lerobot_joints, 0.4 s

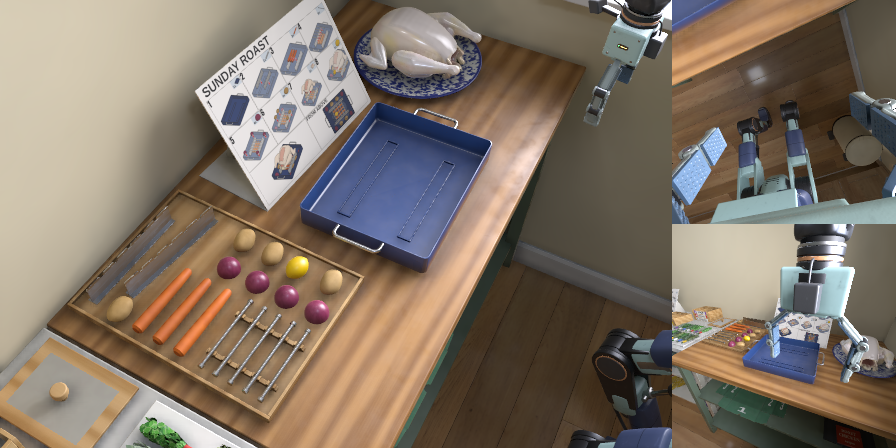R joints 36 10 17 96 -3 74 -18, 441 -160 273, 0 0 -100, 0 -100 0, 138. Torso joints 352. Base. Camera 247 945 1148, 38 -50 -78, -80 -60 0
{"j1.pos": 36.2, "j2.pos": 10.3, "j3.pos": 17.3, "j4.pos": 95.8, "j5.pos": -3.1, "j6.pos": 74.3, "j7.pos": -18.4, "grip.pos": 100, "t1.pos": 351.6, "forward.pos": 0.0, "left.pos": 0.0, "turn_left.pos": 0.0}

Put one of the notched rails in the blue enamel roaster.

{"j1.pos": 36.0, "j2.pos": 10.4, "j3.pos": 17.3, "j4.pos": 95.8, "j5.pos": -3.2, "j6.pos": 74.3, "j7.pos": -18.1, "grip.pos": 100, "t1.pos": 351.6, "forward.pos": 47.8, "left.pos": 38.3, "turn_left.pos": 1.7}
